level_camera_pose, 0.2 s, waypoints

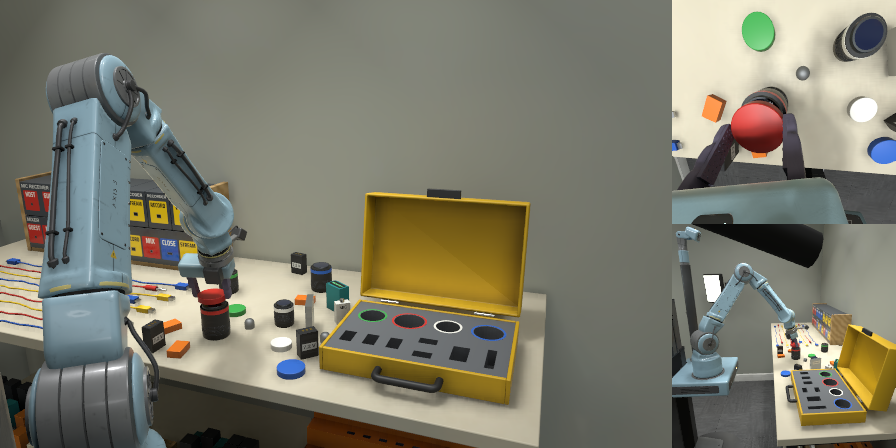R -238 442 1055, 4 94 34, 99 0 -14, 58. Base. Camera 544, -1 27 96, 100 2 0
R440611514504594534599500486058 B500500500

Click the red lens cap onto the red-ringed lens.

R441612516505594534599500486048
